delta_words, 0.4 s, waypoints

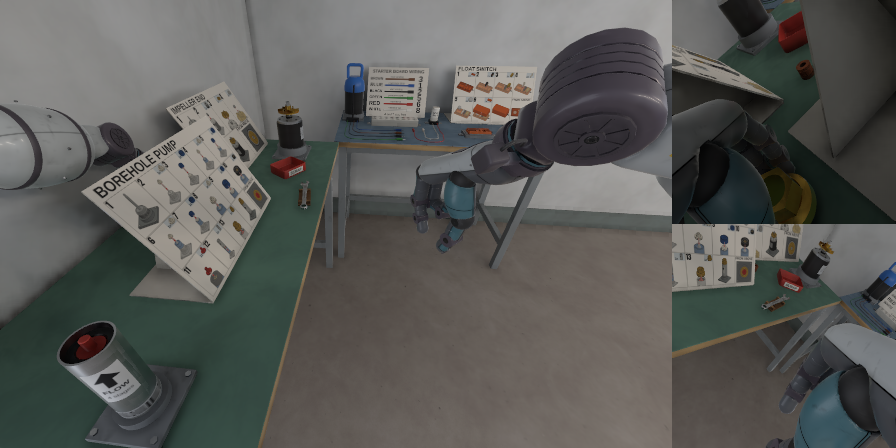R 158 282 354, -1 100 -1, -36 0 93, 16, tips 21 33 153, 23 84 155, 9 54 93. L -474 469 734, 0 100 0, -41 -1 -91, 53, tips 21 -20 154, 34 -94 155, 9 -93 155. Base. Camera 493, 0 60 80, 100 0 0

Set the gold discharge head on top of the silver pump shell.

R near 1 close 1t500500500i500499500m500500500 L left 1 up 2 near 1 tipaway 0 close 19t502472494i499515496m499516495 B500500500
